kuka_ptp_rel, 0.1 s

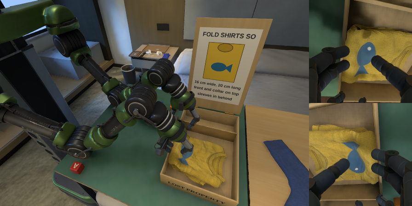R joints -13 47 90 -8 -91 -162, 726 -69 122, 11 12 -99, -99 9 -10, 31, tips 0 -25 145, 12 24 147, -12 23 147. L joints -16 48 88 -9 -90 -161, 726 44 122, 11 -12 -99, 99 8 10, 31, tips 0 25 145, 12 -24 147, -12 -23 147. Torso joints 399. Base. Camera 796 -364 607, -31 68 -66, 93 36 -7

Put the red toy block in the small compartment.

R: PTP_REL {A1 0.00, A2 0.02, A3 -0.05, A4 0.00, A5 0.03, A6 0.00}
R: GRIP(30.8)
L: PTP_REL {A1 0.02, A2 -0.26, A3 0.49, A4 -0.09, A5 0.32, A6 -0.04}
L: GRIP(30.7)
